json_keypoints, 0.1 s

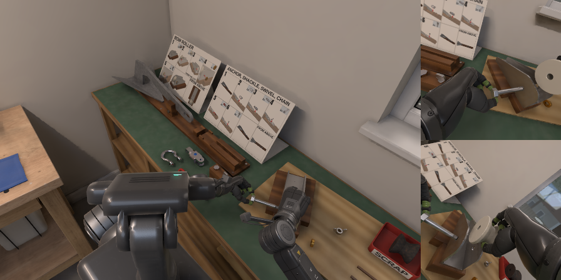R 501 5 177, 60 1 -80, 75 34 57, 28, tips 16 17 124, 15 75 125, 6 45 63, -10 43 56, -22 42 51. L 470 145 86, 31 -70 -65, -91 -41 1, 9, tips 15 -30 124, 15 -64 126, 7 -45 63, -10 -43 56, -22 -42 51. Base. Camera -58 -176 941, 51 52 -69, 72 -69 1
{"right": {"points": [429.2, 3.3, 272.5, 483.3, -3.5, 163.0, 519.5, 12.9, 190.5], "thumb": [16.2, 16.8, 124.4], "index": [15.2, 75.1, 125.2], "middle": [6.1, 45.2, 63.1], "ring": [-9.8, 42.8, 56.1], "little": [-21.7, 41.5, 50.7]}, "left": {"points": [432.8, 228.7, 163.1, 456.8, 139.0, 85.8, 483.2, 151.0, 85.6], "thumb": [14.8, -30.4, 124.3], "index": [15.0, -64.2, 125.6], "middle": [6.7, -44.6, 62.8], "ring": [-10.5, -43.3, 55.6], "little": [-22.1, -42.0, 51.0]}, "base": [0.0, 0.0, 0.000]}

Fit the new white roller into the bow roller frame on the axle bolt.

{"right": {"points": [429.9, 4.4, 267.6, 489.7, -0.2, 162.3, 514.6, 11.3, 181.2], "thumb": [17.1, 37.9, 120.3], "index": [17.7, 56.0, 121.2], "middle": [6.1, 44.4, 63.7], "ring": [-9.9, 43.0, 56.1], "little": [-21.0, 40.7, 51.2]}, "left": {"points": [432.8, 228.7, 163.4, 461.0, 140.9, 85.9, 479.2, 149.1, 85.8], "thumb": [16.4, -45.3, 120.2], "index": [17.3, -50.5, 121.6], "middle": [6.6, -44.6, 62.9], "ring": [-10.7, -43.7, 55.3], "little": [-21.7, -41.9, 50.9]}, "base": [0.0, 0.1, 0.000]}
